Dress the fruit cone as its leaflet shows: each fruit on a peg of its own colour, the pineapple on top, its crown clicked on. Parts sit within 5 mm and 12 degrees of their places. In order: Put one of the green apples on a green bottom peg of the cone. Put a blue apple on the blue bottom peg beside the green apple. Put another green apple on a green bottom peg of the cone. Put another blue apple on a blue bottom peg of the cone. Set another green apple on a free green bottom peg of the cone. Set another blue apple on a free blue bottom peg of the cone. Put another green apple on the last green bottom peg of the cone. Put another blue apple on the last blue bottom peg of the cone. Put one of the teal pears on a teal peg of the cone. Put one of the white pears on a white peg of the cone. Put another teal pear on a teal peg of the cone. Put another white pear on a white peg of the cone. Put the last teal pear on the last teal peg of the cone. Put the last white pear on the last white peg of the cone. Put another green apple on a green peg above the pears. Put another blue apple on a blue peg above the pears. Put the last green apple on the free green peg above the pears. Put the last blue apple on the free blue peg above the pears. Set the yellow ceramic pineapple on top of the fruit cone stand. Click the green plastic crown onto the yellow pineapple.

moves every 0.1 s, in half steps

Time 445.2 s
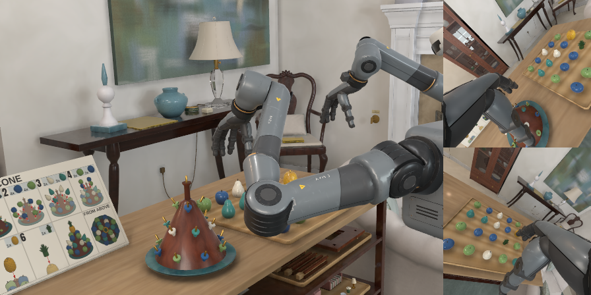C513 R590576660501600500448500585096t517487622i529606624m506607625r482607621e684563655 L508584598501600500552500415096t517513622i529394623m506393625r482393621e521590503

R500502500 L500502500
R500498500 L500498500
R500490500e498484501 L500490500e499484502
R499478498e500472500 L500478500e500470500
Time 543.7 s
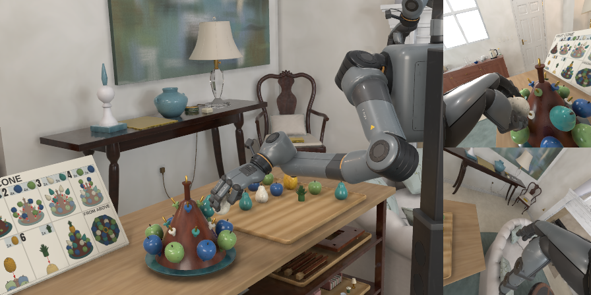C513 R655533724501600500496500600096t517487622i529606623m506607625r482607621e735520675 L497617589454588508559524577039t517483623i526427624m506427625r487458557e594576539

L493516504
L487530505499500502500
L485532504
L486528502
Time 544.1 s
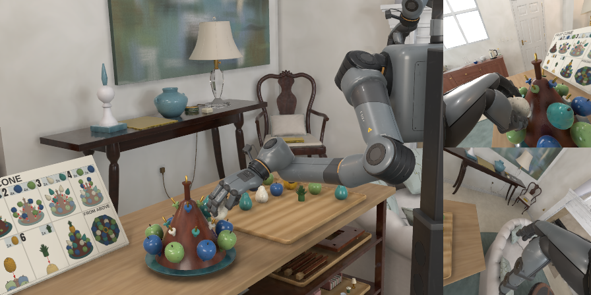C513 R655533725501600500495500600096t517487622i529606623m506607625r482607621e735520675 L495621590453588507558525577039t517483623i526427624m506427625r487458557e593578541

L488526501
L490522501e486504504
L494514502e490500501
hold
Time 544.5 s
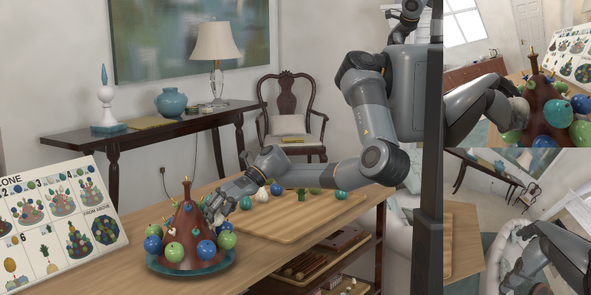C513 R655533725501600500495500600096t517487622i529606623m506607625r482607621e735520675 L492625590453588507558525577039t517483623i526427624m506427625r487458557e591580542

hold
hold
hold
Lt500487498i500506499m500506498r500499500
L500502500500502500500t500496500i500502500m500502500
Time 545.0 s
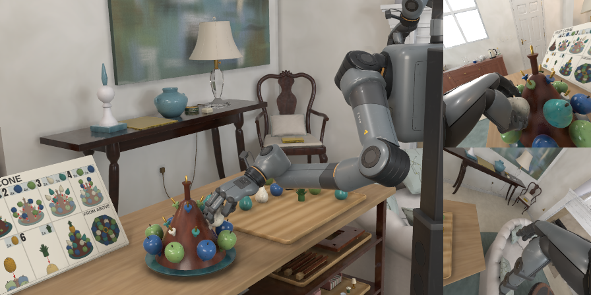C513 R655533725501600500495500600096t517487622i529606623m506607625r482607621e735520675 L493625590453588507558525577039t516483623i526427624m506427625r487458557e591580542

L500502500498502501500t500501500i500499500m500499500r500501500
L500502500498502501500i500499500m500499500r500501500
L500502500498504501500t500501500i500498500m500498500
L502500499t500502500i500498500m500498500
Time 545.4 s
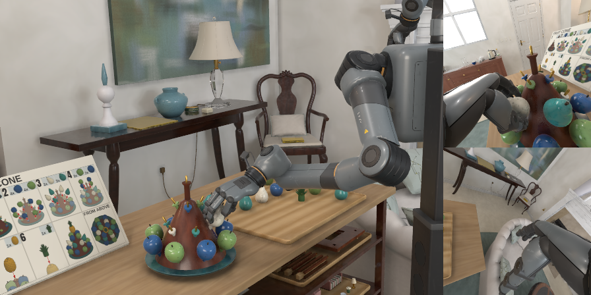C513 R655533725501600500496500600096t517487622i529606623m506607625r482607621e735520675 L493625590453588507560526576043t516485624i526425625m506425625r487458557e591579542

L504494499t501505500i501494500m500493500r500500502
L508486498t501508500i501490500m500490500r500501505
L514476496502496499500t500506500r500502506
L518464497503494497500t500503500r500501506e509490494
